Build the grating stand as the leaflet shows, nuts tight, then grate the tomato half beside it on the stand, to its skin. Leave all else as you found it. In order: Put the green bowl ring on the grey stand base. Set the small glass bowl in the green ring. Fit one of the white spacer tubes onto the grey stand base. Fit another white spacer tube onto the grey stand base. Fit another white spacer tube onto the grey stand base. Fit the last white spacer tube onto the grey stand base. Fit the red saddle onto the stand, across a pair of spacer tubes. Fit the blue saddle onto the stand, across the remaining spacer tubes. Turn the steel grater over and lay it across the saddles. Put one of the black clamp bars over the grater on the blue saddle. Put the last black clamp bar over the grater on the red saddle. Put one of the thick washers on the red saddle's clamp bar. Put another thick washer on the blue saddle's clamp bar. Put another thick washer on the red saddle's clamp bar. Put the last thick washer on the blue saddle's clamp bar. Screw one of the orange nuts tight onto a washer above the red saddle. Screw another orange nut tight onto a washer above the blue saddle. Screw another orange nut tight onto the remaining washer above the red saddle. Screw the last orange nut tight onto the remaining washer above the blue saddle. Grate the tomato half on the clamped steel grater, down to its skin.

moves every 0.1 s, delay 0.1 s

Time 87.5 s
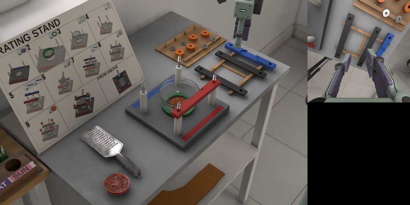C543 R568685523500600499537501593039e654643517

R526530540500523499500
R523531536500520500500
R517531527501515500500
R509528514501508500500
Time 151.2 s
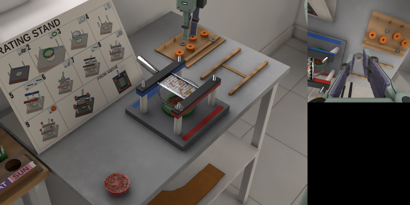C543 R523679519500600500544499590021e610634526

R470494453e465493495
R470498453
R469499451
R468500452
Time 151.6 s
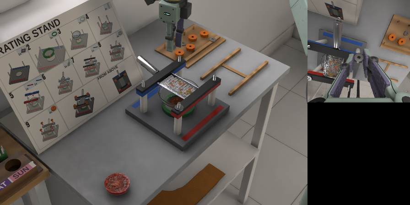C543 R511677499501600500544499590021e594630522

R469500454e458503490
R470500453e455510490
R472502457e460508488
R479506468e471504489
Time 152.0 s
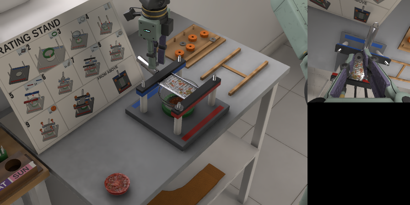C543 R498677479501600500544500590021e576632517

R488510480
R495508492
hold
hold
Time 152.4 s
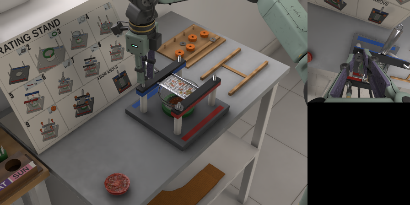C543 R493680472501600500544500590021e571633515

R500500501
hold
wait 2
R500501500
R500503500
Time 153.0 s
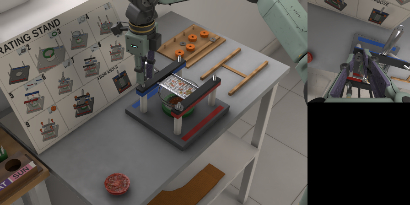C543 R493680472500600500544500590021e571633515

R500505500
R500505500
R500505500
R500505500
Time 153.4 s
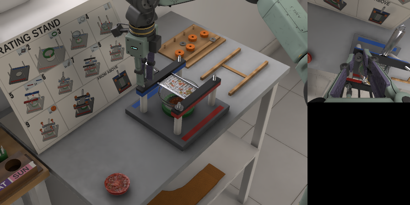C543 R493681472500600500544500590021e571634516

R500505500
R500505500
R500505500
R500505500
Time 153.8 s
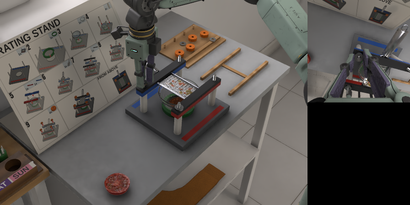C543 R493684472500600500544500590021e571635516

R500505500
R500505500
R500504500
hold
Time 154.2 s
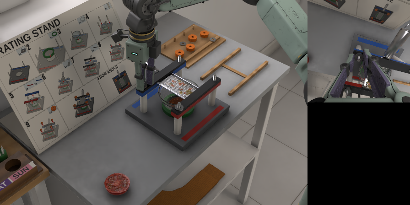C543 R493686472500600500544500590021e571635516

hold
R500501499
R501501499
hold
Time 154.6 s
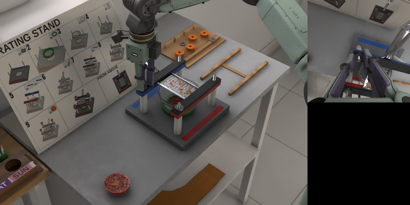C543 R493686472500600500544500590021e571635516

hold
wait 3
R500501500500500500510
hold
hold
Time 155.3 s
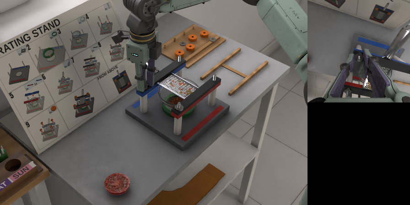C543 R494686472500600500544500590025e571635517

hold
hold
hold
R500497501
R500490501
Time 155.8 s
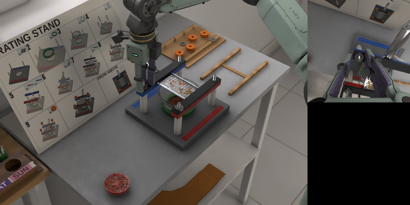C543 R494686472500600500544500590031e571635516

R504480506
R510473515500501500500
R519477528500502500500
R526488540500502500500
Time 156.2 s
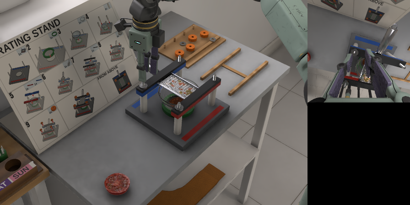C543 R498676478500600500545500589031e577632518

R530497546500502500500
R532500549500503500500
R532500547500503500503
R532500548
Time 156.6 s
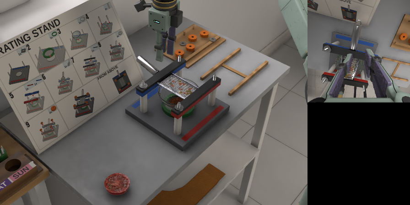C543 R509676495499600500548500588031e591633523

R532501549500502499500e538511509
R532501548500503499500e536511507
R532503547500503499500
R532506548501503500500
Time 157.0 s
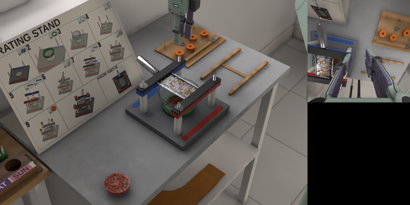C543 R522676516500600499551501586034e607637527

R531510546501503500500
R530513545
R530517546500502499500e528500496
R530520545500503500500e527499495
